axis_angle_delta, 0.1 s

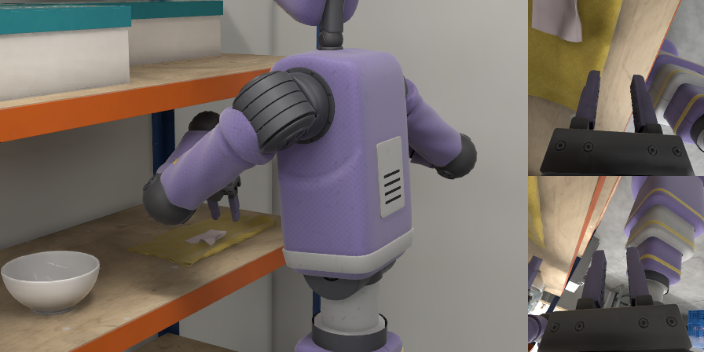R 198 -239 885, 15 35 -92, -79 -51 -32, 20. L 312 -103 879, 4 -34 -94, -98 -18 2, 30. Camera -551 1138 1289, 52 -83 -22, -85 -53 0

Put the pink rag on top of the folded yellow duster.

right position: 0.0 0.0 0.0; rotation: -0.94 -0.29 -0.19 0.1
left position: -4.1 3.1 0.1; rotation: 0.13 0.98 -0.17 5.8
